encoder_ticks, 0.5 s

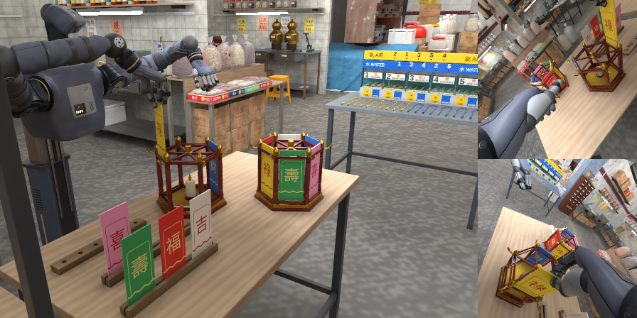R joints 124 43 -100 112 99 -56 26, 493 -64 387, 7 3 -100, 69 72 7, 0, tips 15 40 124, 25 53 125, 7 54 125, -10 43 56, -22 42 51. L joints 141 82 -118 116 103 -70 3, 455 333 351, 0 0 -100, -86 51 0, 0, tips 64 -96 80, 22 -63 93, 5 -64 98, -12 -60 93, -30 -54 80. Torso joints 727. Base. Camera 1205 -1152 652, -34 87 -34, 93 36 -1
3455,2536,913,3323,3174,1407,2347,0,15,40,124,25,53,125,7,54,125,-10,43,56,-22,42,51,3647,2980,703,3362,3224,1253,2087,0,64,-96,80,22,-63,93,5,-64,98,-12,-60,93,-30,-54,80,727,0,0,2048

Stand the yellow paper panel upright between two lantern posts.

3442,2540,870,3356,3121,1453,2379,0,17,58,117,22,45,122,6,45,121,-10,43,56,-21,41,52,3647,2979,703,3362,3224,1253,2087,0,64,-96,80,22,-63,93,5,-64,98,-12,-59,93,-30,-54,80,727,0,0,2048
